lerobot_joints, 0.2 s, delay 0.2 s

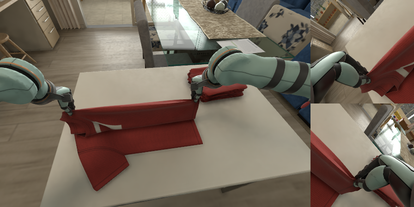R joints 78 74 -61 120 91 -91 93, 514 -216 121, -14 0 -99, 99 1 -14, 0, tips 13 28 105, 18 41 105, 3 41 106. L joints 95 78 -83 122 90 -79 96, 505 218 120, -15 0 -99, -99 -1 15, 0, tips 12 -29 105, 18 -41 105, 3 -42 106. Torso joints 174. Base. Head -8 38. Camera 190 -12 504, 63 -11 -77, -14 -99 3
{"right_j1.pos": 77.8, "right_j2.pos": 74.2, "right_j3.pos": -60.8, "right_j4.pos": 120.1, "right_j5.pos": 91.2, "right_j6.pos": -90.8, "right_j7.pos": 93.0, "right_grip.pos": 0, "right_thumb_x.pos": 13.0, "right_thumb_y.pos": 28.1, "right_thumb_z.pos": 105.2, "right_index_x.pos": 17.9, "right_index_y.pos": 41.0, "right_index_z.pos": 105.2, "right_middle_x.pos": 3.3, "right_middle_y.pos": 40.9, "right_middle_z.pos": 105.5, "left_j1.pos": 95.3, "left_j2.pos": 78.3, "left_j3.pos": -83.3, "left_j4.pos": 122.2, "left_j5.pos": 89.6, "left_j6.pos": -79.4, "left_j7.pos": 95.9, "left_grip.pos": 0, "left_thumb_x.pos": 12.4, "left_thumb_y.pos": -28.7, "left_thumb_z.pos": 105.1, "left_index_x.pos": 17.8, "left_index_y.pos": -40.5, "left_index_z.pos": 105.0, "left_middle_x.pos": 2.9, "left_middle_y.pos": -41.5, "left_middle_z.pos": 105.9, "t1.pos": 174.1, "forward.pos": 0.0, "left.pos": 0.0, "turn_left.pos": 0.0, "pan.pos": -8.0, "tilt.pos": 38.1}

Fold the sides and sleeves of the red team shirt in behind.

{"right_j1.pos": 77.0, "right_j2.pos": 69.0, "right_j3.pos": -62.0, "right_j4.pos": 110.7, "right_j5.pos": 90.9, "right_j6.pos": -89.3, "right_j7.pos": 87.3, "right_grip.pos": 0, "right_thumb_x.pos": 19.9, "right_thumb_y.pos": 72.9, "right_thumb_z.pos": 77.0, "right_index_x.pos": 13.9, "right_index_y.pos": 12.1, "right_index_z.pos": 86.2, "right_middle_x.pos": 5.0, "right_middle_y.pos": 25.2, "right_middle_z.pos": 95.4, "left_j1.pos": 94.3, "left_j2.pos": 73.3, "left_j3.pos": -85.2, "left_j4.pos": 112.9, "left_j5.pos": 90.7, "left_j6.pos": -76.0, "left_j7.pos": 89.9, "left_grip.pos": 0, "left_thumb_x.pos": 19.3, "left_thumb_y.pos": -72.0, "left_thumb_z.pos": 76.7, "left_index_x.pos": 14.2, "left_index_y.pos": -13.0, "left_index_z.pos": 86.2, "left_middle_x.pos": 5.3, "left_middle_y.pos": -25.2, "left_middle_z.pos": 95.2, "t1.pos": 174.8, "forward.pos": 0.1, "left.pos": -0.1, "turn_left.pos": 0.0, "pan.pos": -8.0, "tilt.pos": 38.1}
